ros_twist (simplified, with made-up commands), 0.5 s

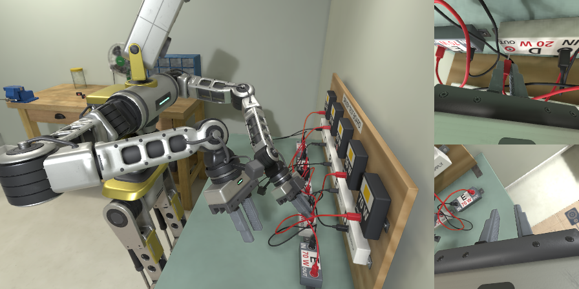R 452 -380 1083, 44 -17 -88, -36 -93 0, 27. L 594 -113 925, 66 -31 -68, 42 91 0, 12. Base. Camera 491 -785 1474, -22 87 -44, 97 24 -3

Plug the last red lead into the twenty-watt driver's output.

right_twist: {linear: {x: 0.000, y: 0.000, z: 0.000}, angular: {x: 0.00, y: 0.00, z: 0.00}}
right_gripper: {position: 0.027}
left_twist: {linear: {x: -0.001, y: -0.001, z: 0.083}, angular: {x: 0.00, y: 0.00, z: 0.00}}
left_gripper: {position: 0.000}
cmd_vel: {linear: {x: 0.000, y: 0.000}, angular: {z: 0.000}}
